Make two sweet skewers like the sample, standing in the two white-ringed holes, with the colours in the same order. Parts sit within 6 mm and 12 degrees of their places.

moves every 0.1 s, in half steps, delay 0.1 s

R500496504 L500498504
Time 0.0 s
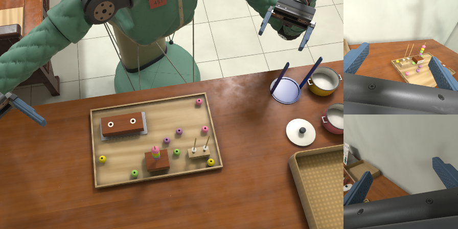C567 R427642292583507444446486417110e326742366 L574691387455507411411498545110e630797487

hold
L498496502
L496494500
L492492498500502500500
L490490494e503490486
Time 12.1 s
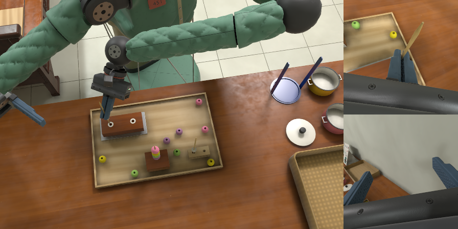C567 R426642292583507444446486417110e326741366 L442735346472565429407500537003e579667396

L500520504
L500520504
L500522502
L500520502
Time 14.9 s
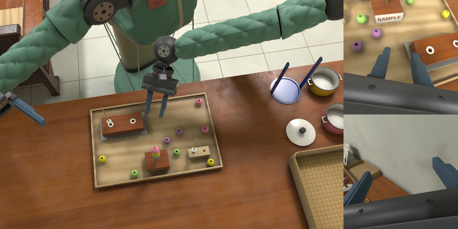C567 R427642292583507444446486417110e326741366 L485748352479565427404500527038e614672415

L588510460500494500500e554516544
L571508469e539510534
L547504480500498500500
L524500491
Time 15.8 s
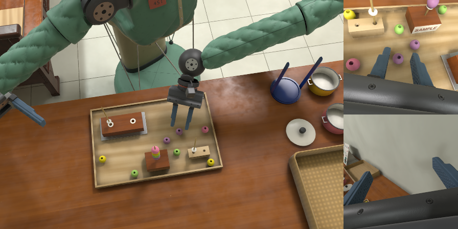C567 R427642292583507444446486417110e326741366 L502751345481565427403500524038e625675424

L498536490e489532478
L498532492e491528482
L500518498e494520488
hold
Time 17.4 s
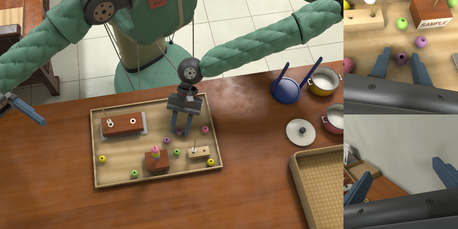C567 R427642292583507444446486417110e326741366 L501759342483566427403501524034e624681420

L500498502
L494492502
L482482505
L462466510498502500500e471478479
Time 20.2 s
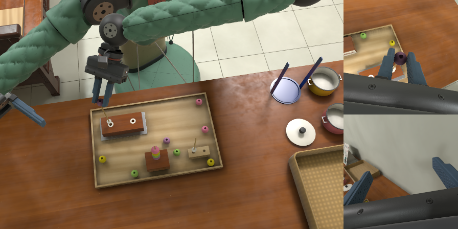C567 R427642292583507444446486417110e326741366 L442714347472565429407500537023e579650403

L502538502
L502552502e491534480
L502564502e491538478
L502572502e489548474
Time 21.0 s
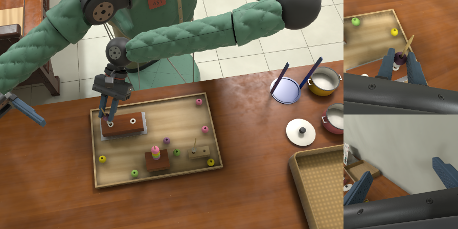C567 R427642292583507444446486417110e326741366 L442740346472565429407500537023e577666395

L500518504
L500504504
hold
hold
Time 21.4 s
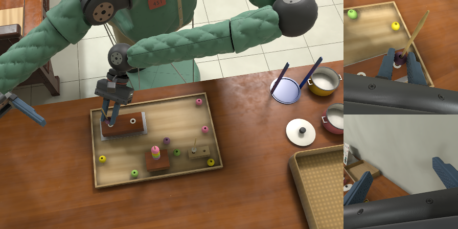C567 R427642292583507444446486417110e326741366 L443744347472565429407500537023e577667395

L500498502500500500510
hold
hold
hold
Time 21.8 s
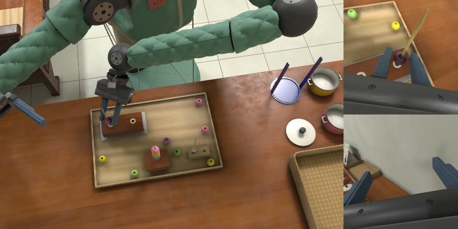C567 R427642292583507444446486417110e326741366 L442744346472565429407500537033e577668395

L502496504
L509492516
L517486527500498500500
L529482531500494500500e514488509
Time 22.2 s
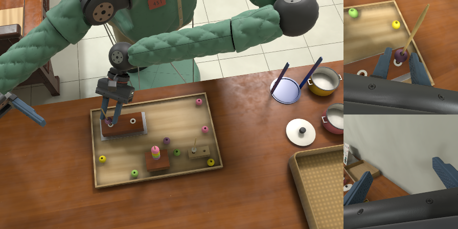C567 R427642292583507444446486417110e326741366 L444743349473565429407500536033e579667395

L541482524498488500500e521482513
L552484502498482500500
L559488479498476500500
L562492453498472500500e514502505
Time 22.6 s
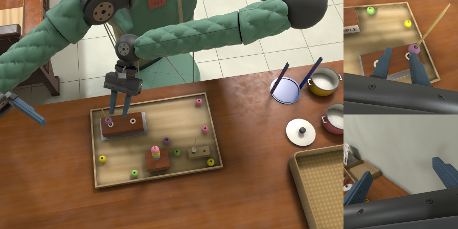C567 R427642292583507444446486417110e326741366 L454740350481564426403500525033e584664399

L555500438496470500500e506508498
L541510424496474500500e492520488
L530520411498478500500e483530481
L520524405498484500500e475534477
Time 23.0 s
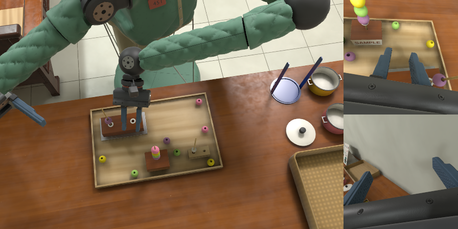C567 R426642292583507444446486417110e326741366 L464743333496563422400500506033e584667398

L510526409498488500500e471536475
L504528414498490500500e465538473
L499526420498492500500e463538474
L497518440498494500500e469532479
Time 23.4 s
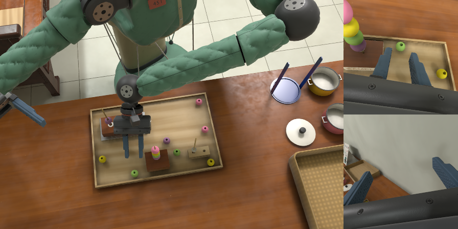C567 R427642292583507444446486417110e326741366 L465749314502562422400500498033e578673393

L496512460e479526485
L497504482
hold
hold
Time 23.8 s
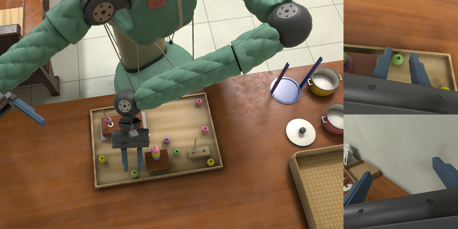C567 R427642292583507444446486417110e326741366 L465751308503562422400500497033e576675392

hold
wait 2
L500512498
L502528492
L502536490
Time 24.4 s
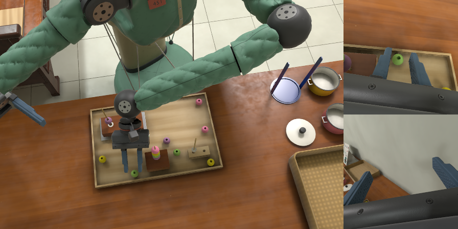C567 R427642292583507444446486417110e326741366 L465754307503562422400500497033e575678391

L502534492498498500500
L500518498e486518491
hold
hold
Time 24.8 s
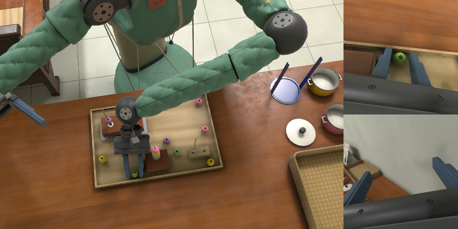C567 R427642292583507444446486417110e326741366 L465759305504561421400500496033e574681390

hold
L500496502500500500487
hold
hold
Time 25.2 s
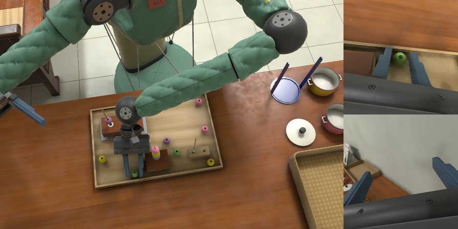C567 R427642292583507444446486417110e326741366 L465759306504561421400500496033e574681390

hold
L500494504500502500500
L499482512500506500500
L495466522500512500500
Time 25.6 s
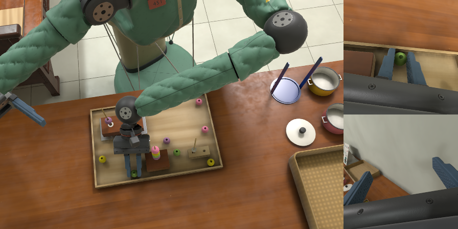C567 R427642292583507444446486417110e326741366 L465758306502561421400500498022e575680390

L488444537500520500500e521470515
L480426549500526500500e529456523
L474414557500532500500e531452527
L471408561500536502500e531450531
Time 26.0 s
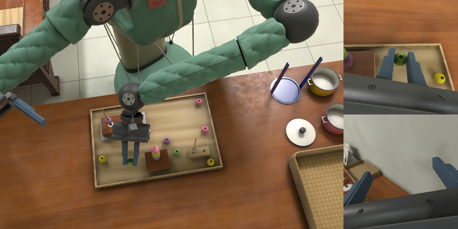C567 R427642292583507444446486417110e326741366 L461744315488561422401501516022e582670396

L469410561500536502500e529450531
L467412561500534500500e523454529
L461414564500536500500e515454527
L455420564500536500500e507456524
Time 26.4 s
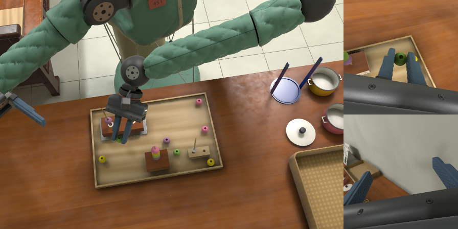C567 R427642292583507444446486417110e326741366 L453726328468561428409500540022e588658403

L447426566500534500500e497458518
L444436560500530500500e488466510
L452458546500522500500e484480503
L465474531500514502500e484492497
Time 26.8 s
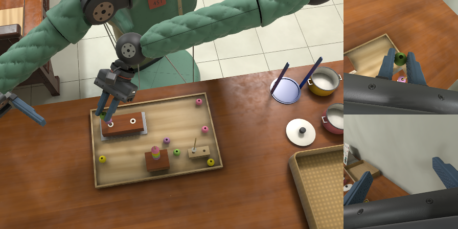C567 R426642292583507444446486417110e326741366 L442713340454561436419501559022e587650407

L481488519500508502500
hold
hold
hold
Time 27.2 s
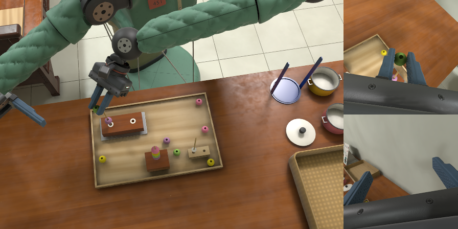C567 R427642292583507444446486417110e326741366 L440712342451561438421500562022e586649407

L505498514
L509502526
L511510524500498498500
L507520514
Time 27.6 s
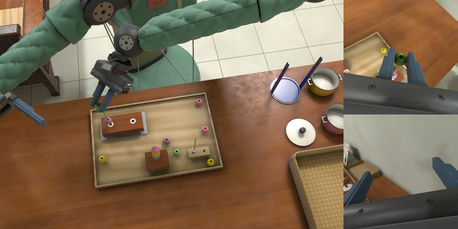C567 R427642292583507444446486417110e326741366 L442713345452561438421500561022e588650407

L500528506e493522484
L500536504e493528482
L502550504e495540478
L502566506e497554472
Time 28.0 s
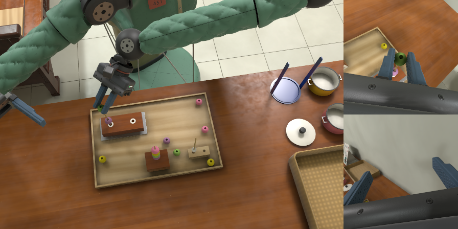C567 R426642292583507444446486417110e326741366 L442720346452562437421501561022e587653406

L502568508e497558472
L502568508e497558472
L502554506e497550478
L500536504e495536484
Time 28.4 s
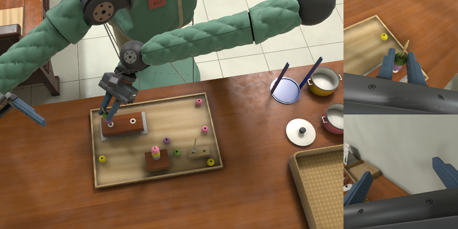C567 R427642292583507444446486417110e326741366 L442734347452562438421500561022e588664401

L500518504e496520490
Le496508494
hold
hold
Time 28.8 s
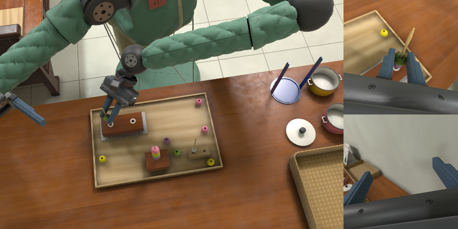C567 R427642292583507444446486417110e326741366 L442738347452562437421501561022e588668399

L500498502500500500511
hold
hold
hold
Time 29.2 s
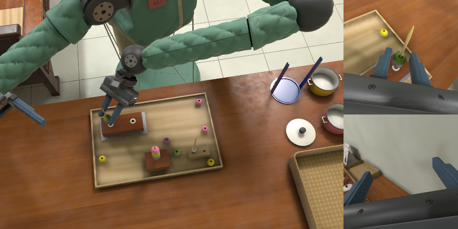C567 R427642292583507444446486417110e326741366 L442738347452562438421500561033e588668399

L502494504
L513486513500504500500
L527480523502508498500e523476521
L545480518502510498500e537466532
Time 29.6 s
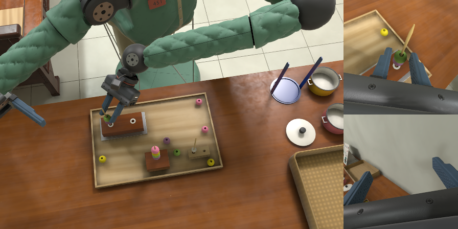C567 R427642292583507444446486417110e326741366 L445737349451562439423501563033e591666402

L558486506504512496500
L560502487504514496500
L549514472504514496500e523482523
L522524455504516496500e486474505
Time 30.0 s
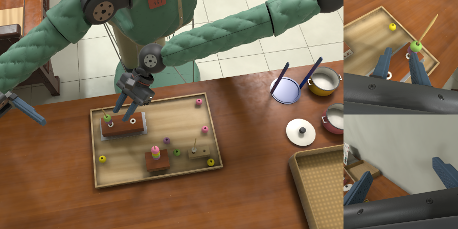C567 R427642293583507444446486417110e326741366 L455736348447565445428501569033e599660408

L494530442506522494500
L467534437506524492500
L453532436506524492500e406474462
L445532436506524494500e424526449
